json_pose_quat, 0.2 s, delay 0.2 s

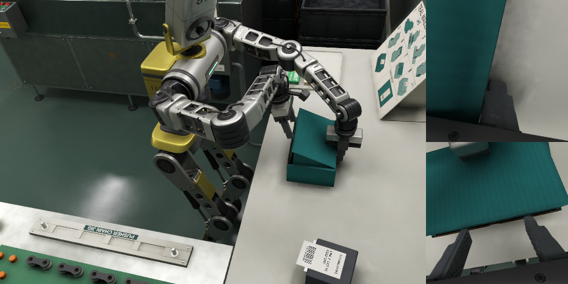R 394 -55 153, 30 3 -95, 11 -99 0, 70. L 560 -25 23, -1 0 -100, 99 12 -1, 0. Base. Camera 604 -1016 1072, -33 63 -70, 92 36 -11
{"right": {"position": [0.394, -0.055, 0.153], "rotation": [0.009, -0.987, -0.055, -0.151], "gripper": 0.070}, "left": {"position": [0.560, -0.025, 0.023], "rotation": [0.002, -0.665, -0.747, 0.005], "gripper": 0.000}, "base": [0.000, 0.000, 0.000]}

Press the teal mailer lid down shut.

{"right": {"position": [0.420, -0.057, 0.131], "rotation": [0.009, -0.983, -0.054, -0.174]}, "left": {"position": [0.560, -0.026, 0.018], "rotation": [-0.001, -0.666, -0.746, 0.001]}}
